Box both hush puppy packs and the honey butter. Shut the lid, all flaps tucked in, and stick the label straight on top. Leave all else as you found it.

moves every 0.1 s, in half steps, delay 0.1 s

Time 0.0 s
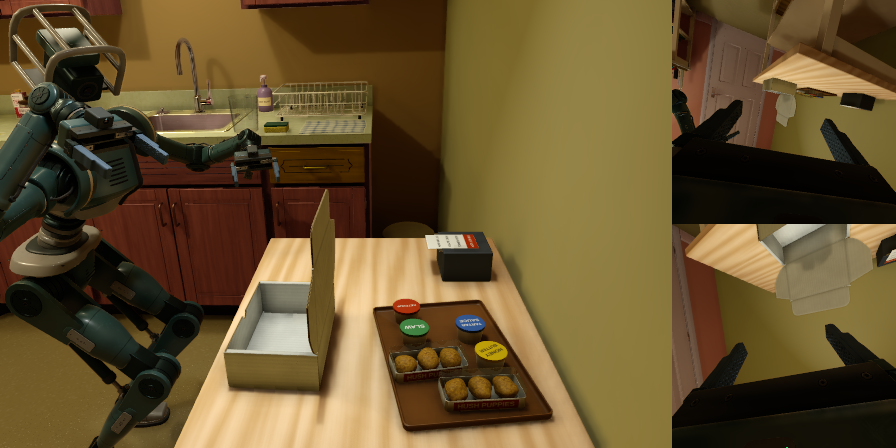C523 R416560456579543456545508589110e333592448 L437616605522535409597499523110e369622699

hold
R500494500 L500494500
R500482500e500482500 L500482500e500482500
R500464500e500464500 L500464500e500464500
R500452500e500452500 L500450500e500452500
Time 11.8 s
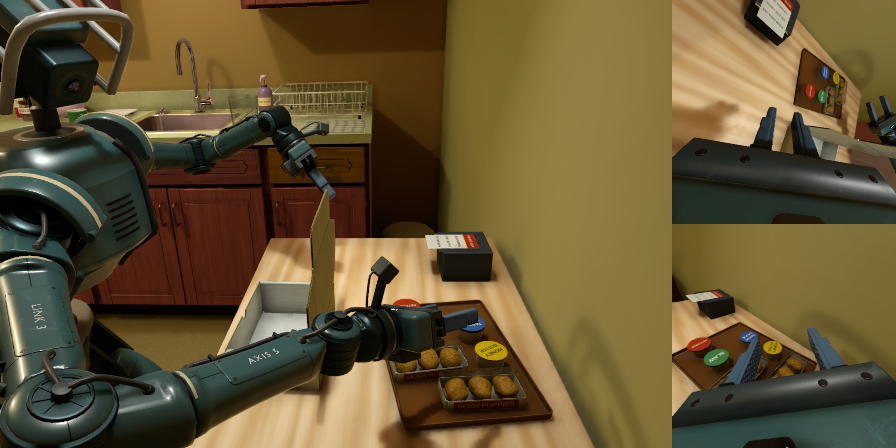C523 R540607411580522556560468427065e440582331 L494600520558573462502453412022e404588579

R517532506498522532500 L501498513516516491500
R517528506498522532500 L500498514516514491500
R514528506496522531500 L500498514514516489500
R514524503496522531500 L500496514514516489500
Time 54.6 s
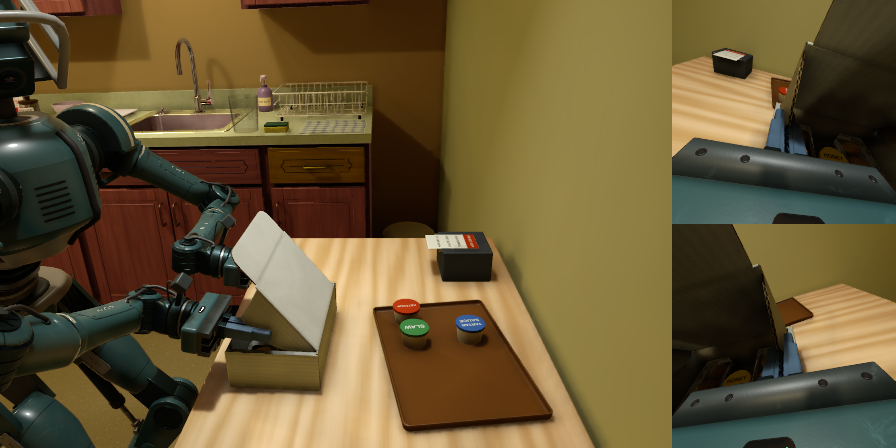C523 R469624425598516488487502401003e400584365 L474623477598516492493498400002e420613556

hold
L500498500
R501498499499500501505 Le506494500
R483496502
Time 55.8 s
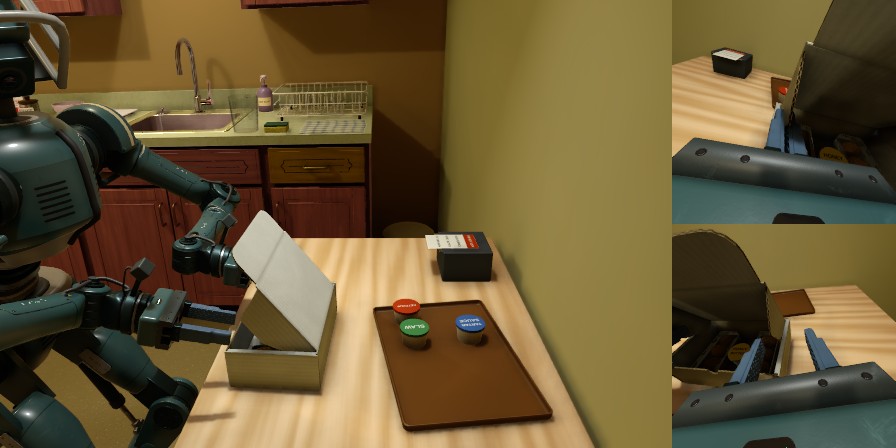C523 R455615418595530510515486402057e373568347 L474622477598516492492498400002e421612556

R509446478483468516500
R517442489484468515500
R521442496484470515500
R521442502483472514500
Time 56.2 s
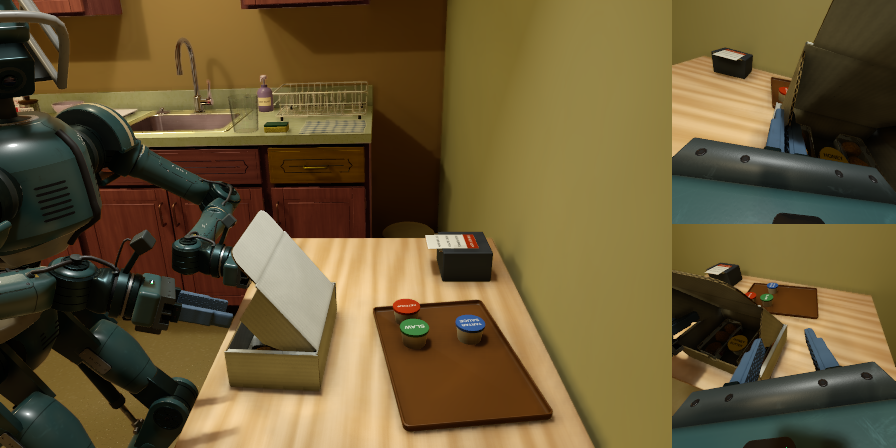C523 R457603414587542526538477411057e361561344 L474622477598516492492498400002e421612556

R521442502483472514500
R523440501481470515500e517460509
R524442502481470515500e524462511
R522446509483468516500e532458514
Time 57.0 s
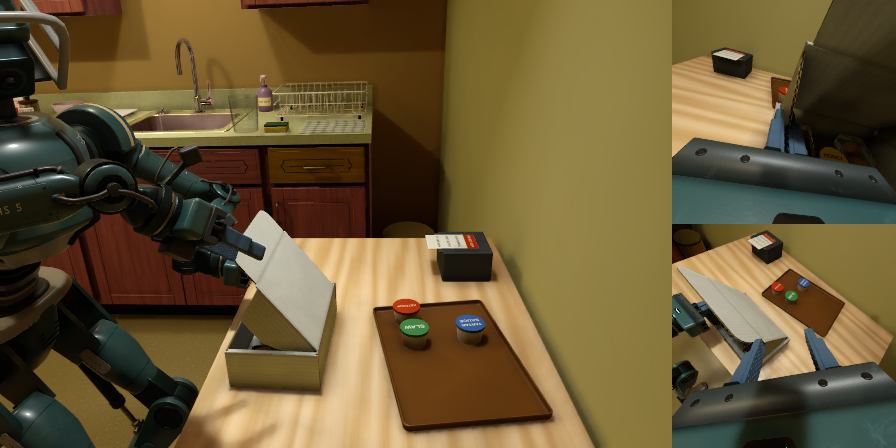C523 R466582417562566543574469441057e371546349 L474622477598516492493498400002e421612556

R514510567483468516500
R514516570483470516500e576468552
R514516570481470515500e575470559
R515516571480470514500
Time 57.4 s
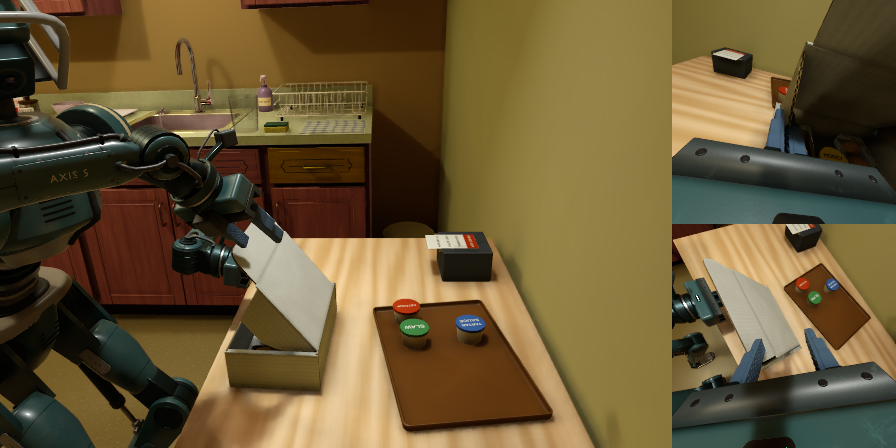C523 R469583431543578546589473464057e387539359 L474622477598516492492498400002e421612556

R515516571481468515500
R514514561484472515500
R508508534491484508500
R501502510
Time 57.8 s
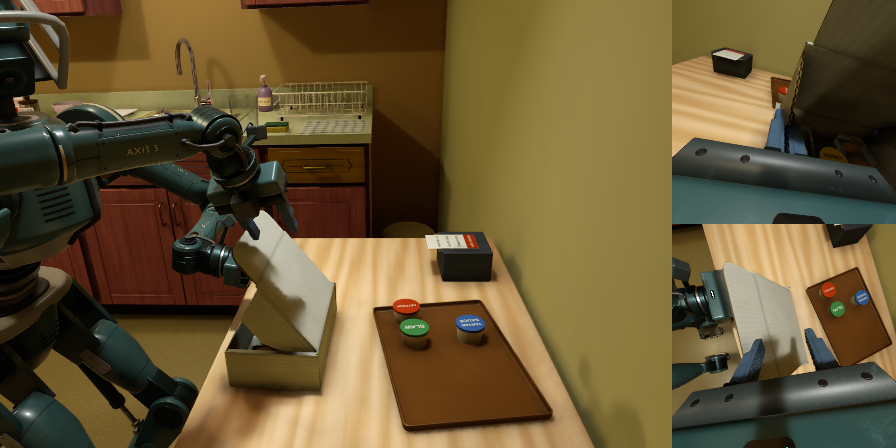C523 R472587446522588541597480490057e403536374 L474623477598516492492498400002e421612556

hold
hold
hold
R486512502500502497500
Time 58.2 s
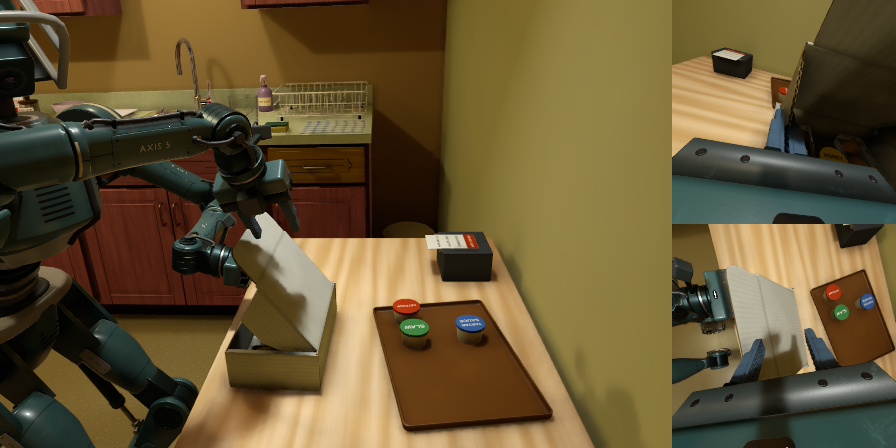C523 R472587446522588541598480490057e403536374 L474622477598516492492498400002e421612556

R472524505e485494487
R470532506
R476536506
R481544507
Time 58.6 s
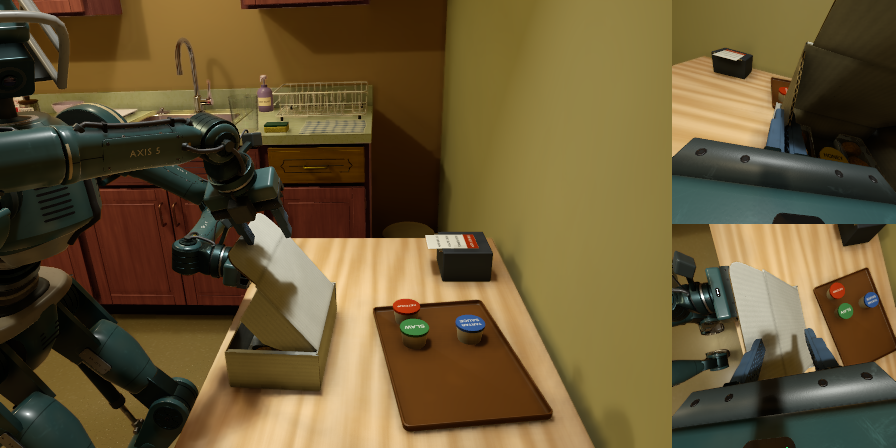C523 R467591447524588541597479489056e401536372 L474623477599515492493498400002e421612556

R487548504 L501496499
R494550503
R499550501
R506544500
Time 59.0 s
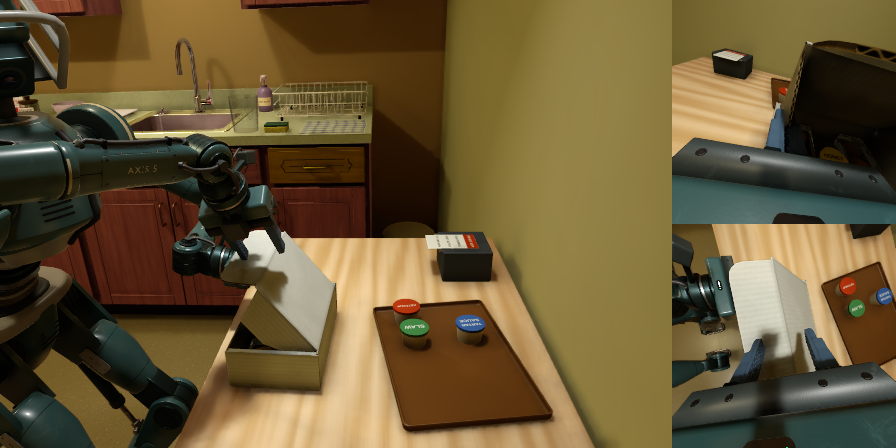C523 R465600448523588541597479489056e402539371 L475623477599515492493498400002e421612556

R513540499e513512507
R517540498
R518538496
R513530496500500500476
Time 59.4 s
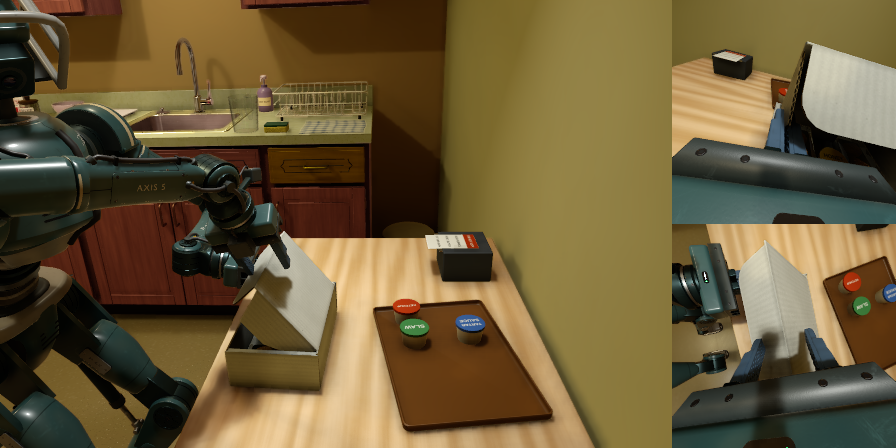C523 R467605447524588541597479489056e403541371 L474623477599515492493498400002e421612556

hold
hold
hold
hold
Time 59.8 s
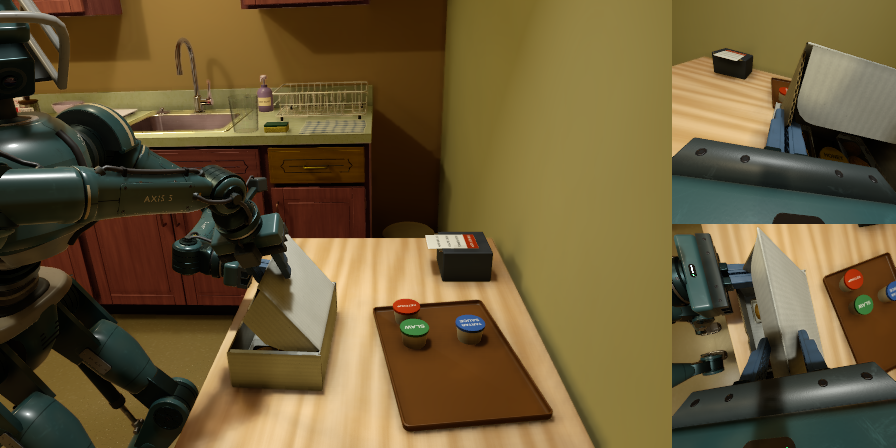C523 R469608447524588542597479489034e404543372 L474622477598516492493498400002e421612556

hold
hold
hold
L500500500501500499512
hold
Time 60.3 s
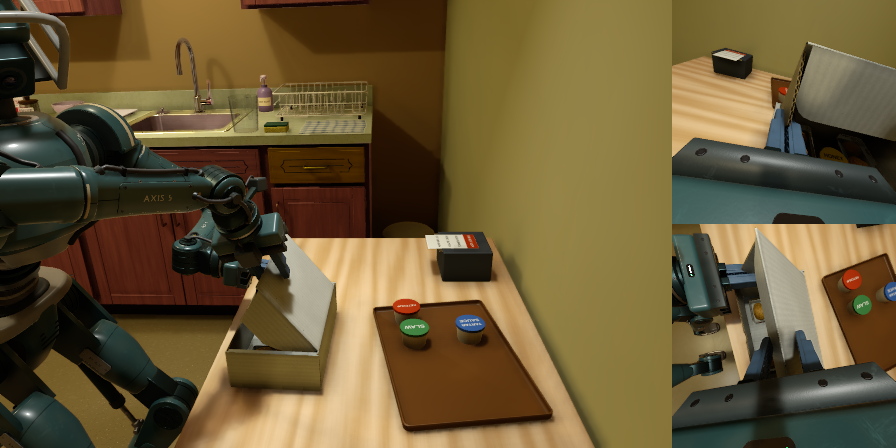C523 R469608447524588542597478489033e404543372 L474622477598516492493498400004e421612556

hold
L500500500500500500500
L484498501
L455494504
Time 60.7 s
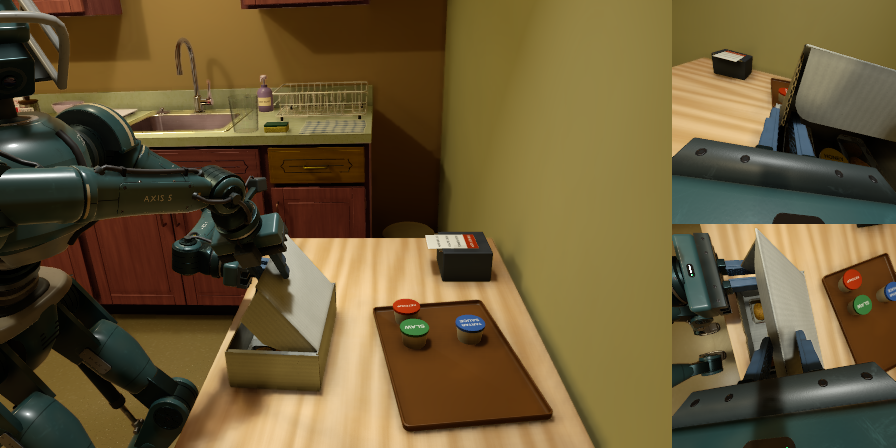C523 R469609447524588542597478489033e404543372 L474622477599515492492498400014e421612556

L432492512506502500500
L422488522516502499500e491504514
R493512501499500493500 L434486535524504499500e496490525
R482524501495500477500 L455486551531506498500e497478544
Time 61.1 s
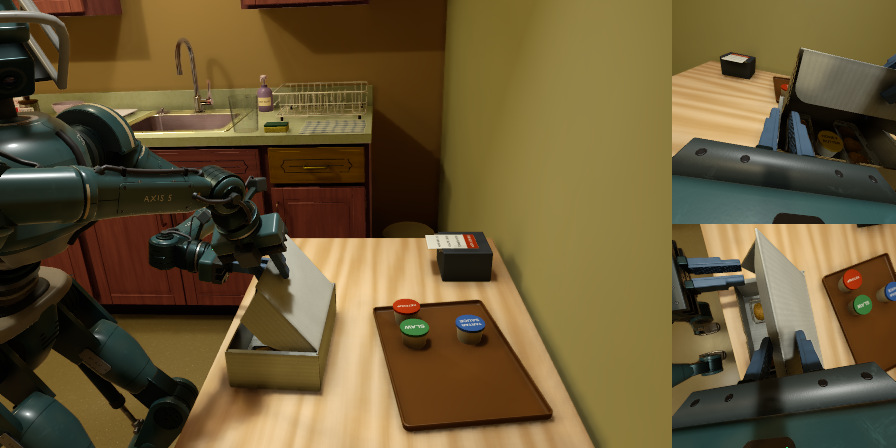C523 R469609447526587541597476489033e404543371 L459620481598516492490507401014e419613560

R476536501494500467500 L484488567537506498500e494464566
R476538501495500466500e484506480 L512490577537506498500e491450578
R476540501497500465500e489536474 L533494576535506500500e488442580
R479542501497500465500e494566467 L549496566535506500500e488442572
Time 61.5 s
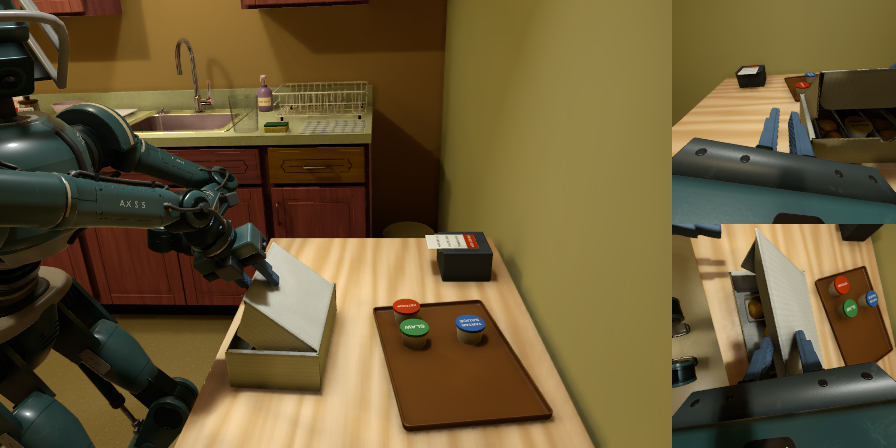C523 R464616447548579538587452491033e400544367 L459618496598517491486533407014e417604575

R482542501497500465500e497580470 L562498554535506500500e489446555
R486544500495500463500 L574502543535506500500e495450538
R490536501497500467500 L570504530530504499500e501462524
R494520500 L541504517517502498500e501482510
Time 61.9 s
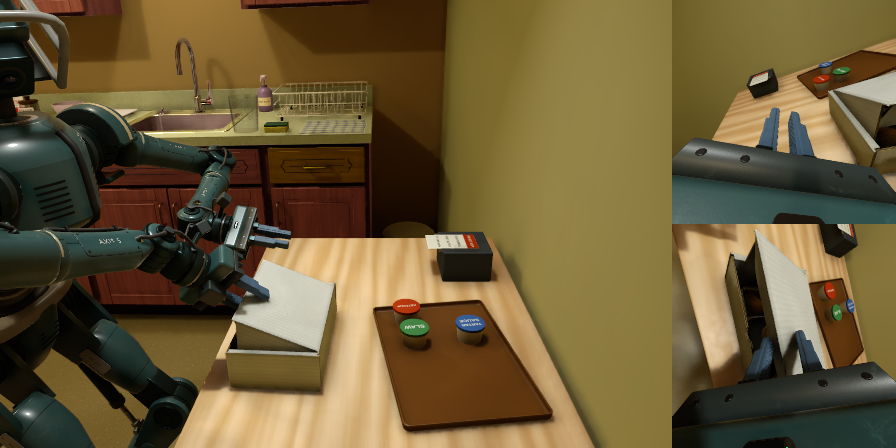C523 R460624448566565537572431493033e399560362 L473618505598519491482555418014e416594584

L514502506
L500500500500500500500
hold
hold
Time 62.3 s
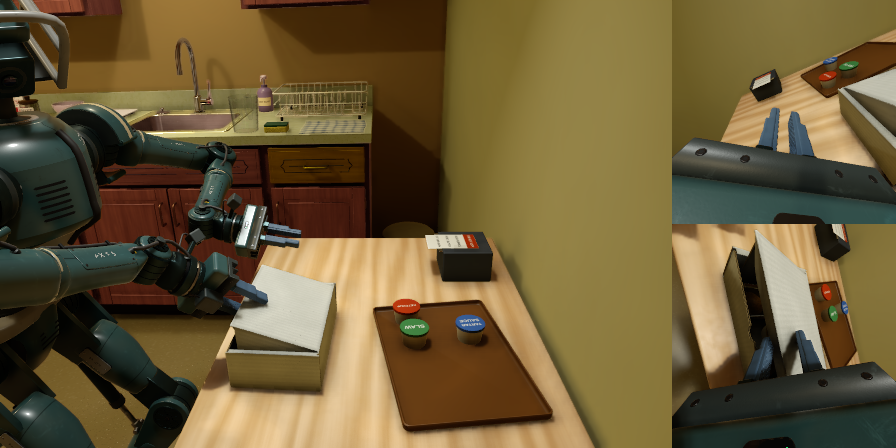C523 R460624448567564537571430493033e399561362 L475618506598518492482557420014e416593584

hold
hold
L499502499
R500502500
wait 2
R496500501501500516510 L536502512516504499500
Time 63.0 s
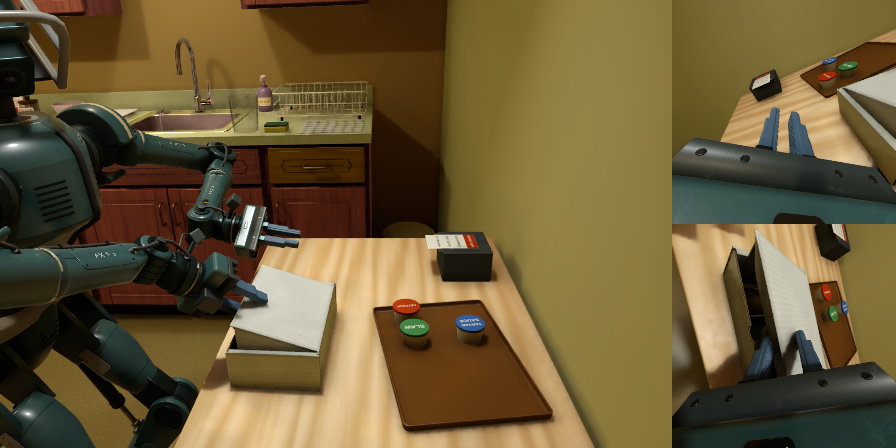C523 R460624448567564537571430493033e399561362 L475618506598518492483557420014e416593584

R491496503503500533519 L574506526530506499500
R491494503503500538500 L591506532535506500500e510464507
R490496501505500540516 L590506531537506498500e513466502
R486500502506500538500e507456519 L590506531537508498500e513472496
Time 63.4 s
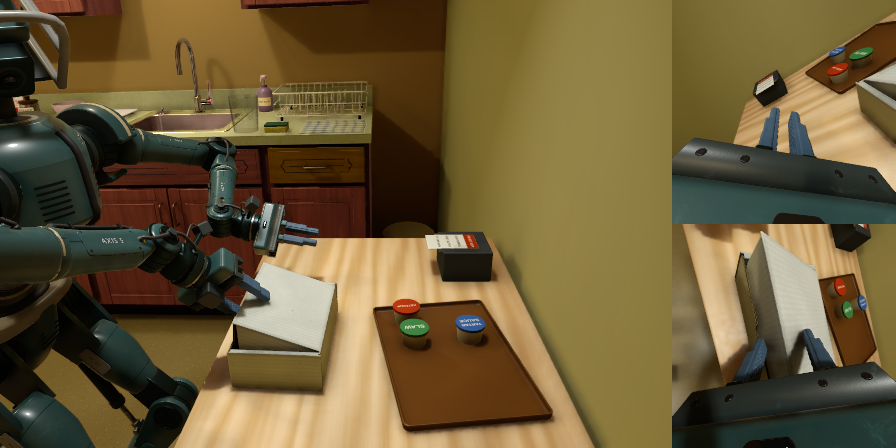C523 R458624448552576538584447491057e401550365 L489619511598519492480572433014e417587585

R486502502505500537505e505488509 L588508532535508500500e514476492
R483512502505500540500e510508507 L590506531538506500500
R483520502505500540500 L588508529538506500500
R486524502505500540500 L588506529537506498500
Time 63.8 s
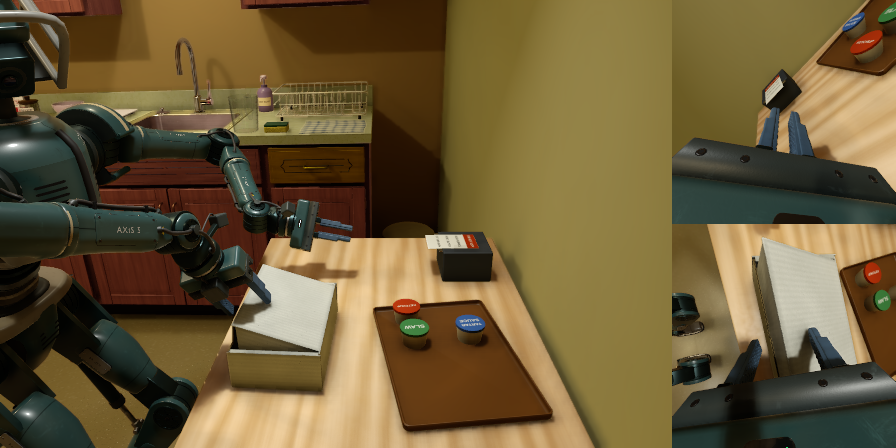C523 R455625448530586541595472490066e402549367 L508621517598520492478587457014e421582582

R486524502503500538500 L587508531535506500516
R489526503503500527500 L588508524535508500500
R491526503 L589512518537508498500e534490451
R493524501 L587516508537506498500e539494439
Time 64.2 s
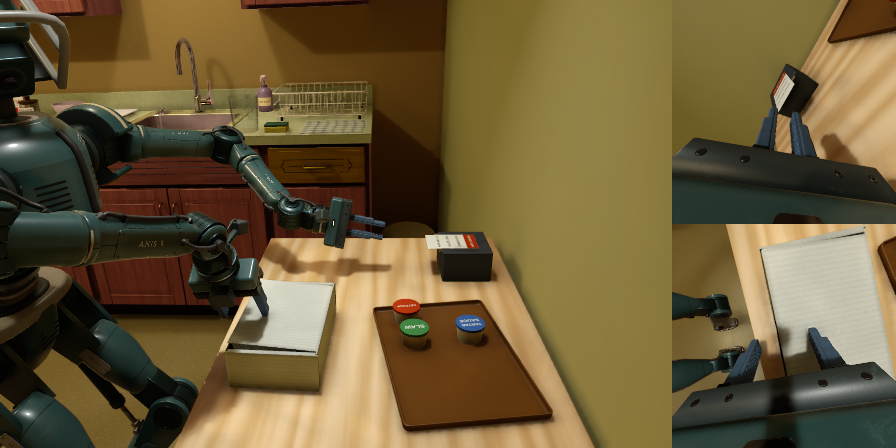C523 R454629449512590543599492489066e405553369 L525622522597521493478595479023e425581578

R494518500 L582518499535506500500e534500432
R497514500 L552512497523504501500e521504452
L518506499e508500482
R497512500498500504500
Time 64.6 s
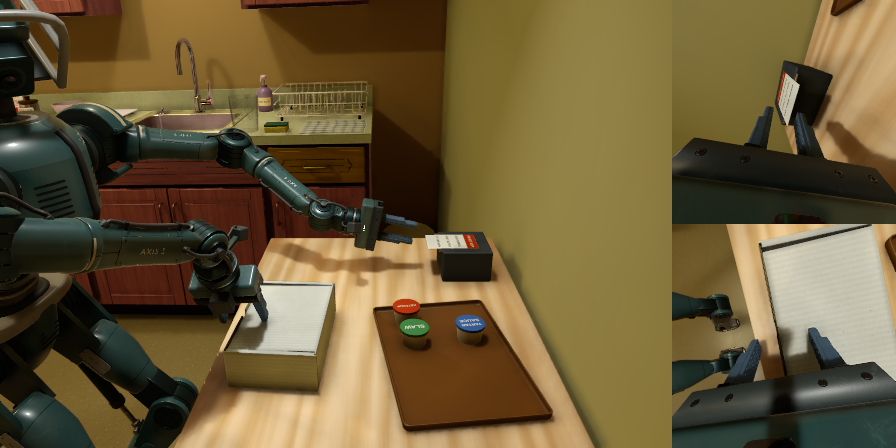C523 R453631449512589543599492489066e405554369 L541625523597522493478598502030e432581566

hold
hold
hold
L501502499
R499500499498500504460 L507508499
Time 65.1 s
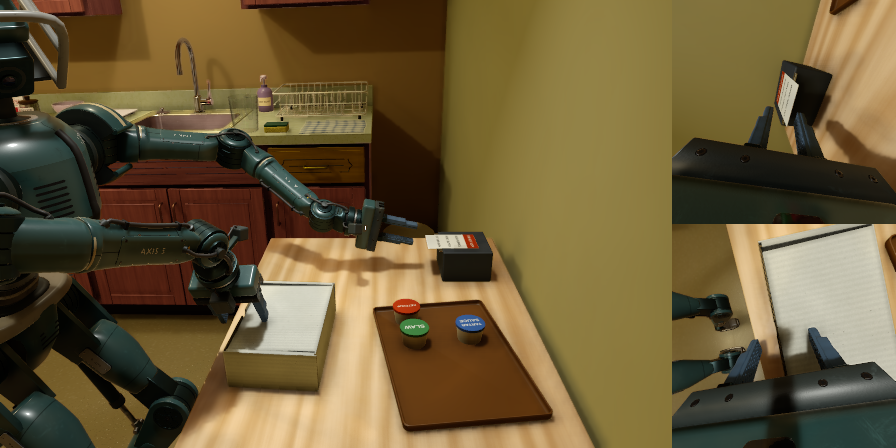C523 R453631449512589543599492489066e405554369 L541625523597522494478598502030e432581565

R504478493497500508460 L518518496
R525460482497500508460 L526522495499500501500
R556456466497500506460 L530518497
R575466454494500505460e514494517 L533512497
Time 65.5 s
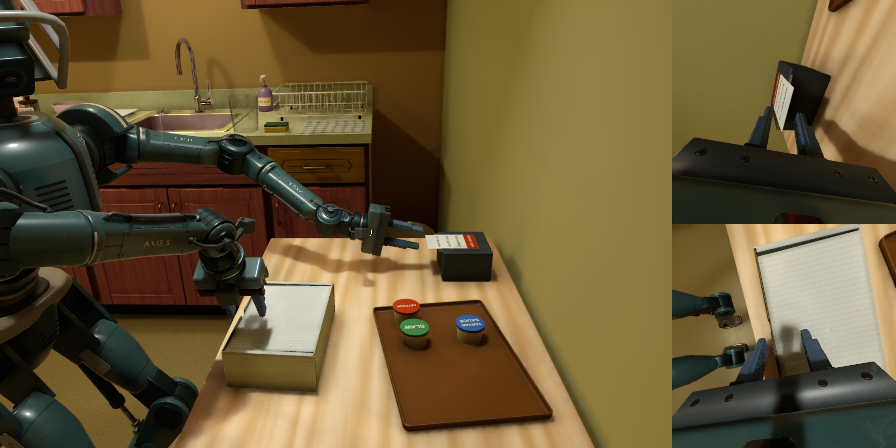C523 R459624445508591541599496489038e406553369 L546629522597522493478597502030e433584560

R581470451494500505463e519496523 L535506497
R582468450496500504500e523500528 L527500497500500500470
R581470449497500506500 L513496499
R563476462496500504500 L503494500
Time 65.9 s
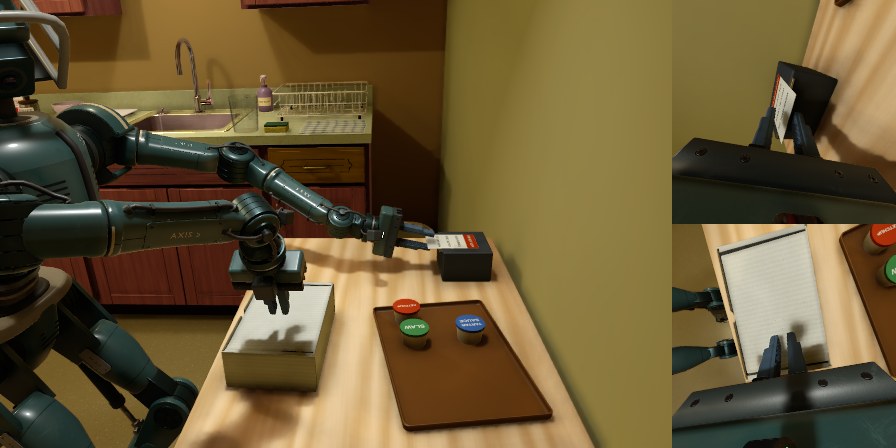C523 R476618435504592538599500490002e410554375 L551630522597523493477597502015e435586553

R530488482 L500492503
R509496495 L499494501
hold
hold
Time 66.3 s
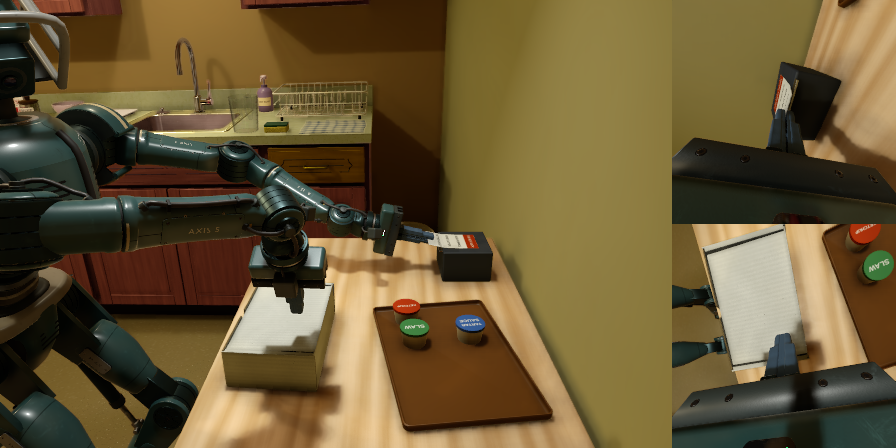C523 R480616432503593537599501490000e412554377 L551628522597523494478597502000e435585553

hold
L501478499
L504454499
L506432500500502500500
L502426496
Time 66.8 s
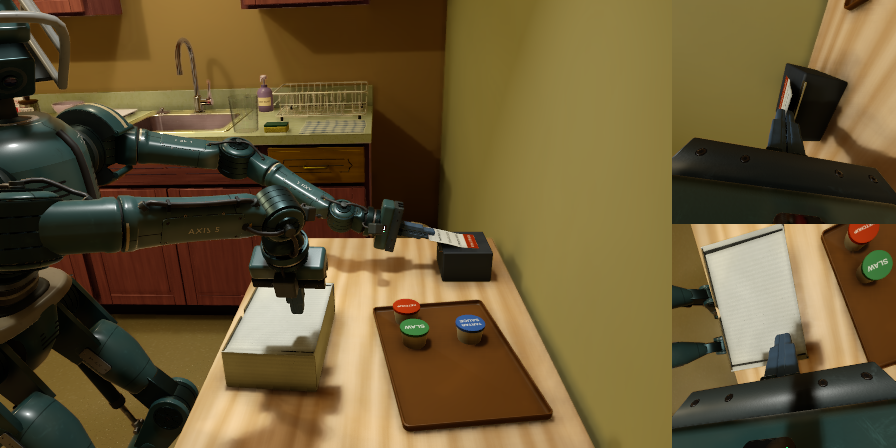C523 R480616432503593537599500490000e412554377 L552622522597523493477597502000e435580556

L478442480e498444527
L449466458500502500500
L427486443
L417498435
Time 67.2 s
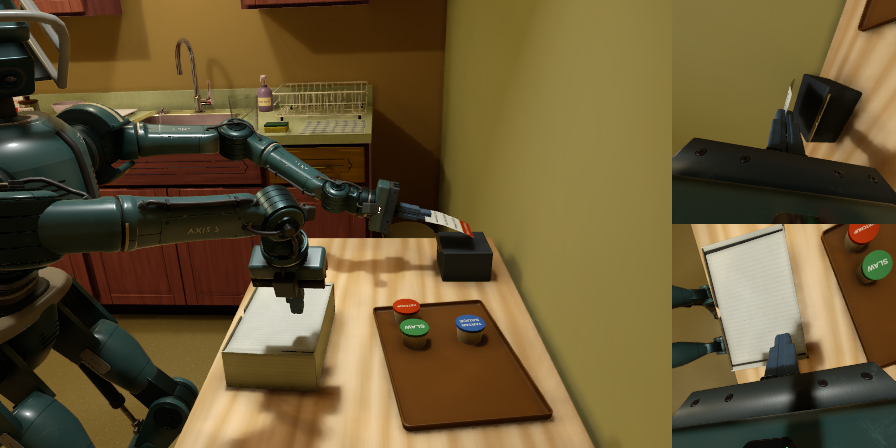C523 R480616432503593537599500490000e412554377 L547612517597523492477597502000e435572560

L411502430
L411502430500502500500e500492503
L411502430
L411504430
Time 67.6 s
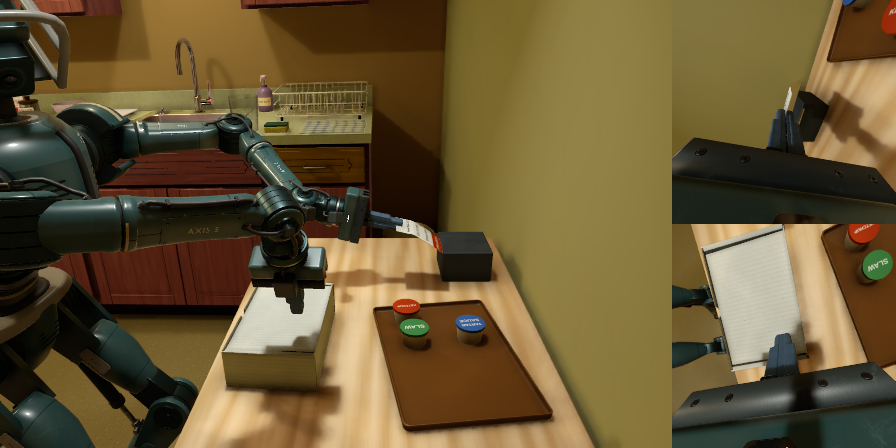C523 R480616432503593537599501490000e412554377 L529612504597523492477597502000e434570564

L410504428
L410504428500502500500
L411504430e511506468
L413502431e513508458
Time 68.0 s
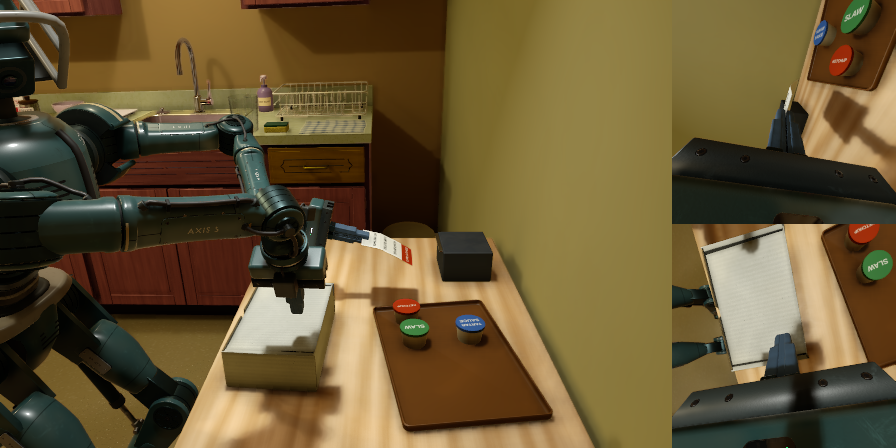C523 R480616432503593537599501490000e412554377 L510613489597523491477597502000e435571561

L411502430499502499500e513510452
L411502430e511516445
L411504430e512516439
L411504430e509520431
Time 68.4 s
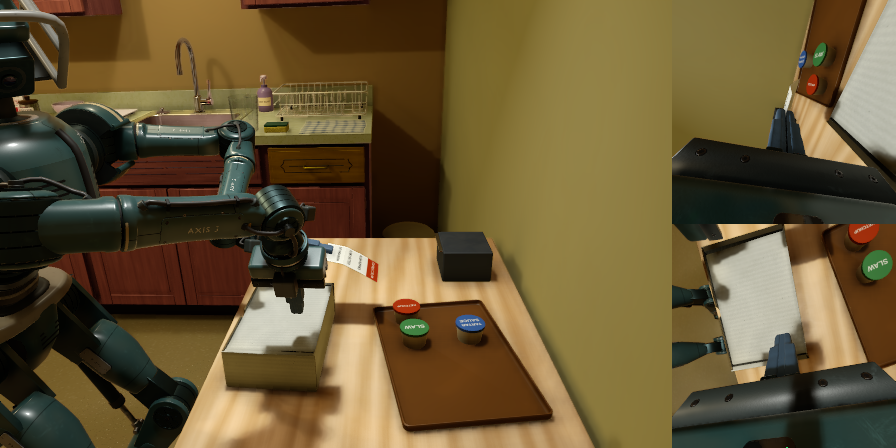C523 R480616432503593537599500490000e412554377 L488613473597522489478597502000e438574548

R500500500 L411504432500502500500e505522427
L411502432e501522422
L410502431e497524418
L417502435e491524418
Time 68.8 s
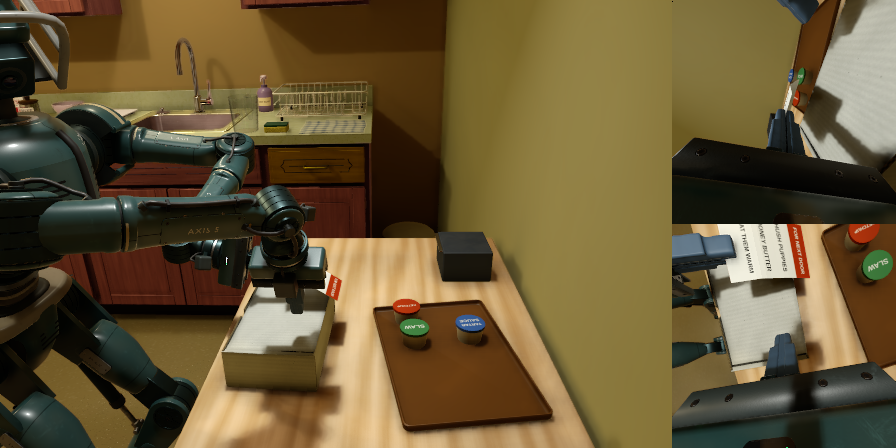C523 R480616432503593537599501490000e412554377 L470613459597522488478597502000e438579531

L447502459
hold
hold
L503500500500502500500
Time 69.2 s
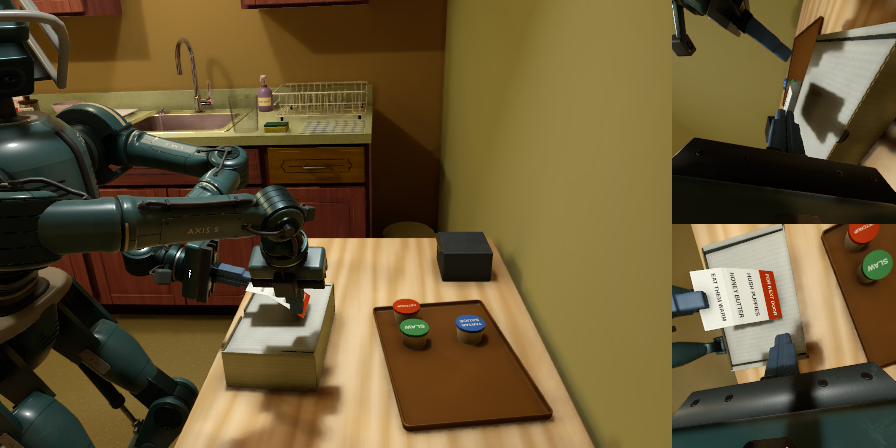C523 R480616432503593537599500490000e412554377 L460614452597522488478597502000e437581524

hold
hold
R504510524 L500518500
R504520548500502500500 L497536500
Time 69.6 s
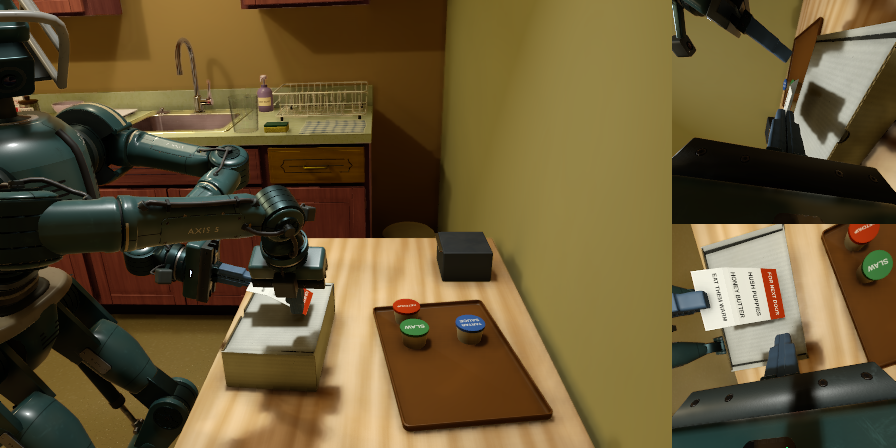C523 R480616432503593537599500490000e412554377 L461614452597522488478597502000e437581525

R505526561 L497544500
R505524561e523508536 L497538500
R505526558e524506540 L500536500
R506526553500502500500 L500532500
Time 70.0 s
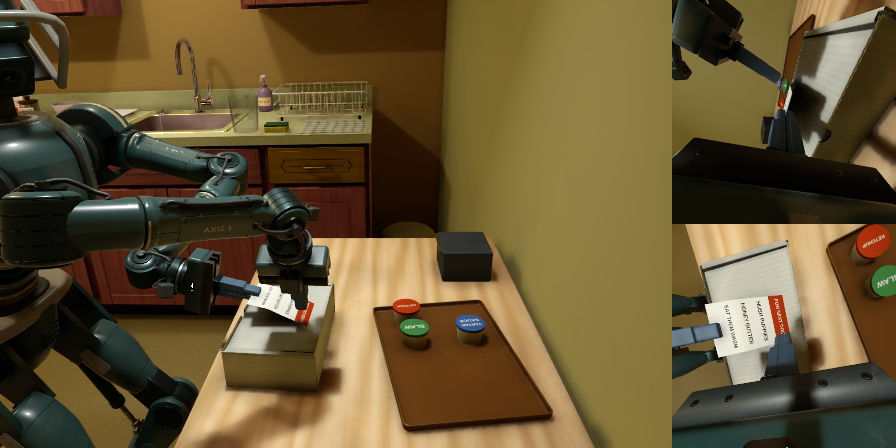C523 R481621443503593537599501489000e416556384 L460621451597522488478597502000e436586524

R503530535 L500520500
R501534521500500500500
R503532509
R501526504
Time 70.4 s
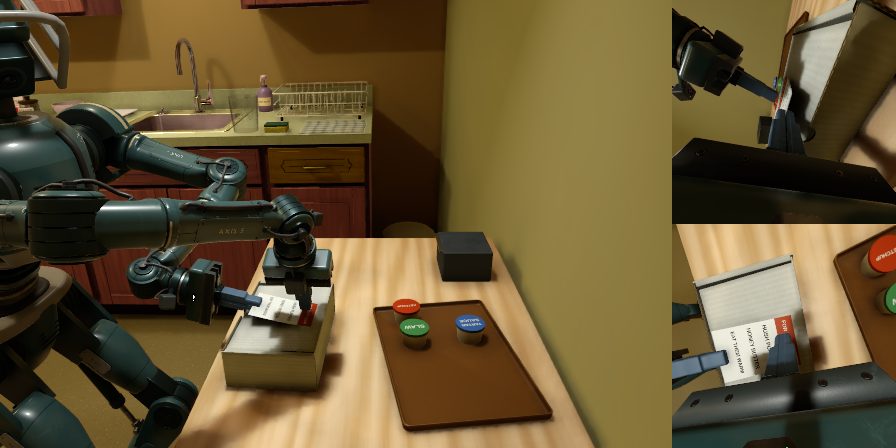C523 R482628452503593537599501488000e420560390 L460626451597522488478597502000e435588523

R500514500
hold
hold
L500498500500500500514
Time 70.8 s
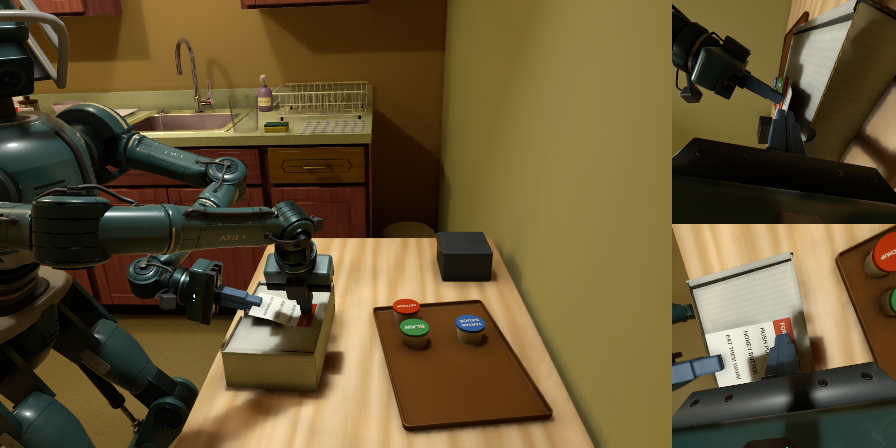C523 R482629452504593537599500488000e420560390 L460626451597522488478597502000e435588523

L500496500
L500494500
hold
L496498501
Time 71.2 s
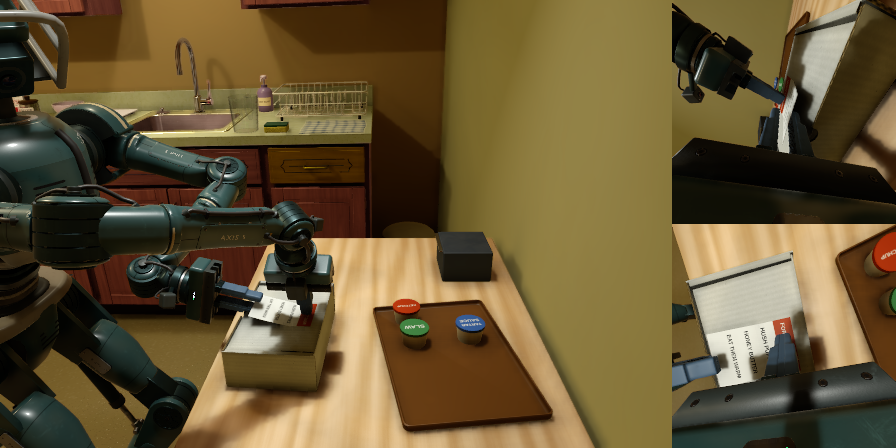C523 R482629452504593537599500488000e420560390 L460625451597522488478598502014e436588524

L490498501
L477496502
R497510500 L466496510501500501526e500498494
R493500501 L474490533
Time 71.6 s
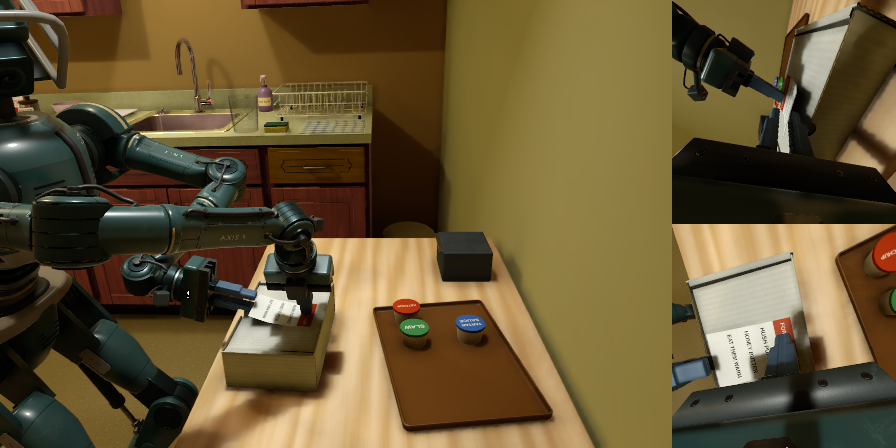C523 R482629452504593537599500488000e420560390 L455624452597523488478597503017e435588523

R484492501 L493484562500500500500
R469490505e489478483 L506478582
R459498506e487480477 L512476588
R466510502e491488484 L514476591
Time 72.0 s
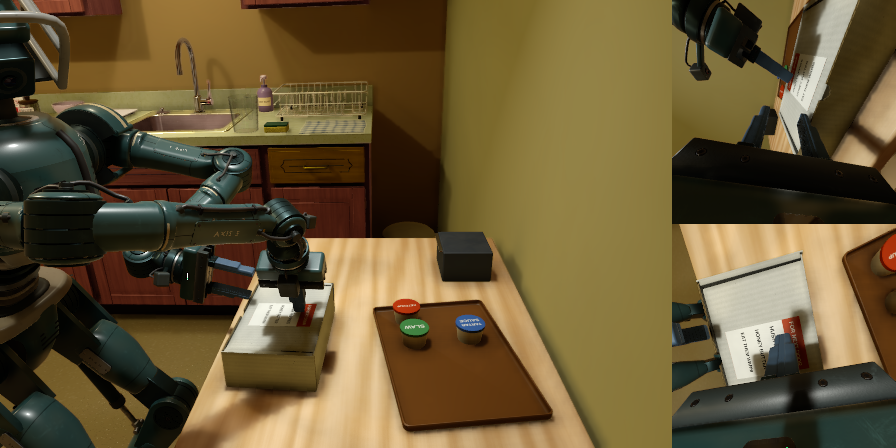C523 R476628453504593537599501488000e418557386 L455620468597523487477597502040e438583537

R482518501e497500494 L515480585
R494514500e499508496 L510488554
R496508501e500508497 L504494521
R491500503e499498499
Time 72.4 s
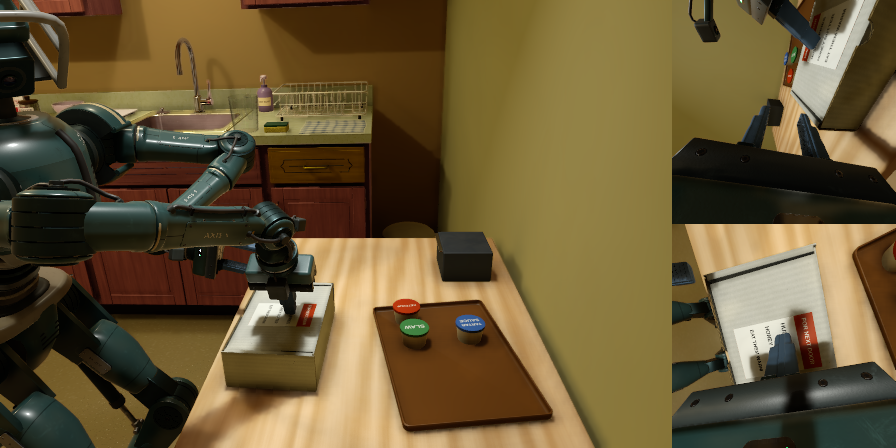C523 R474630453505593537599500488000e417557385 L457617480597523487477597503040e437579549

R483490502
R466490505
R457498504
R466512502
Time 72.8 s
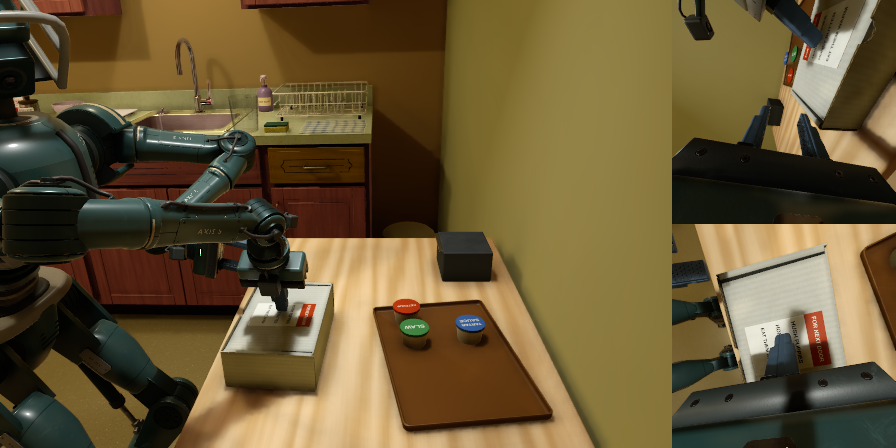C523 R468629453504593537599501488000e415555382 L457617480597523488477597503040e437578549

R483518502
R496514501
hold
hold
hold
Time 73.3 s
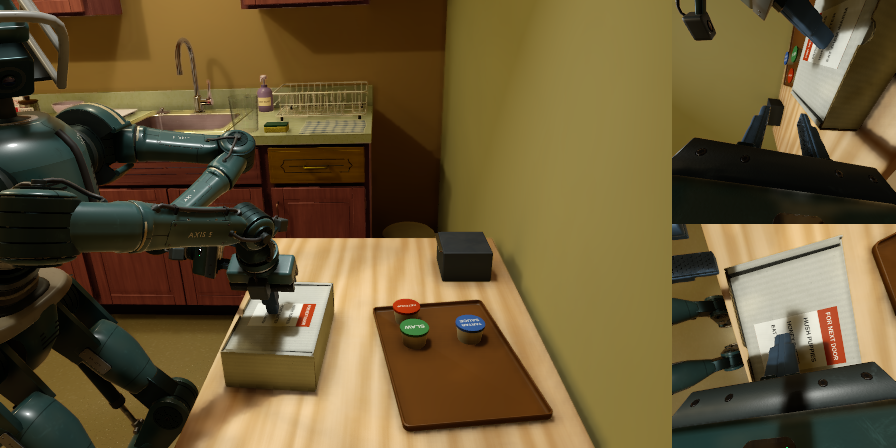C523 R466630454504593537599500488000e415555381 L457617480597523488478597503040e437579549

hold
L503502500
hold
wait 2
R496486498499500501540
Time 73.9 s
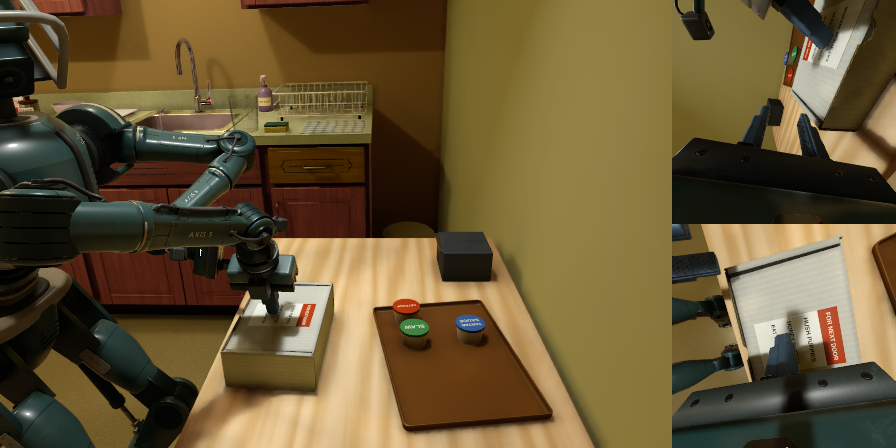C523 R466630454504593537599500488000e415555381 L457617480597523488478597503040e437579549

R493462490499500501540e488474490
R483442461500500500540e468466464
R468440431501500501538e448470439
R460444414e434476427
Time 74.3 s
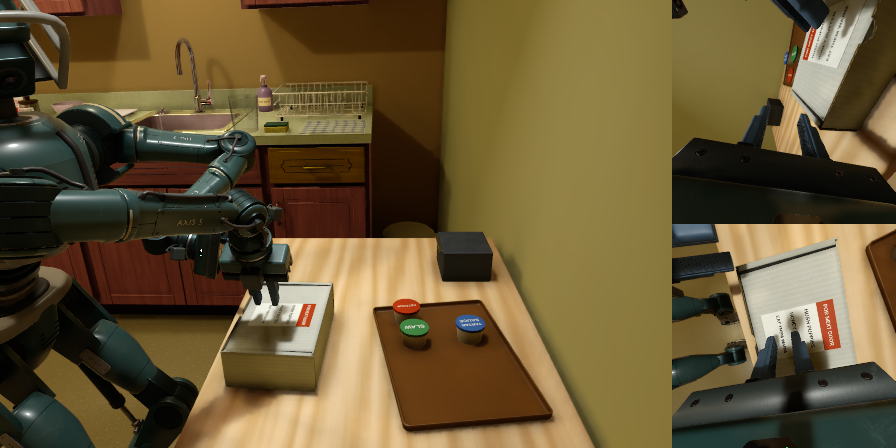C523 R462620446504593537599501488030e409549374 L458617480597523488478597503040e437578549

R459446410e428482430
R457446411e424486434
R460448417
R475468447
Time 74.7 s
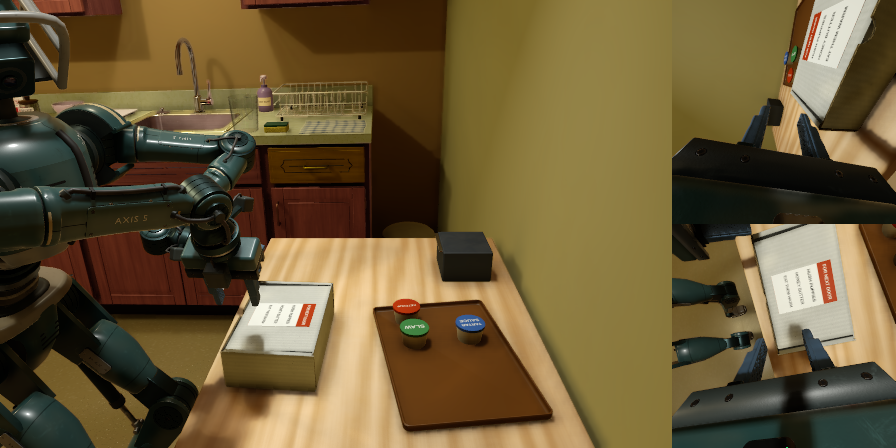C523 R454610430504593537599501488050e397547363 L458617480597523488477597503040e437579549

R491488479
hold
hold
hold
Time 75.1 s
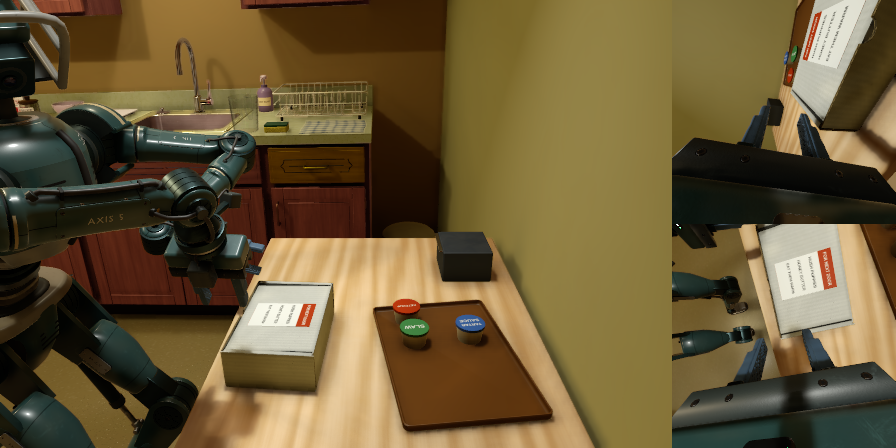C523 R452607425503593537599501488050e391547359 L458617480597523488477597503040e437579549

hold
hold
hold
hold
